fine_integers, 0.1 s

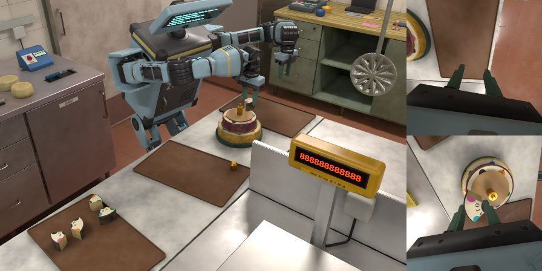R 480 74 203, 0 0 -100, -99 -11 0, 40. L 425 384 212, 0 0 -100, 1 100 0, 44. Base. Camera 1477 -1093 1003, -63 56 -54, 67 74 -1
48004,7354,20335,23424,-20916,-33,4034,42536,38432,21161,198,31409,-6,4390,0,0,0

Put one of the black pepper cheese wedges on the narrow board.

47835,7600,20135,23458,-20891,-48,3758,42521,38389,21183,197,31404,2,4390,-1,-32,2
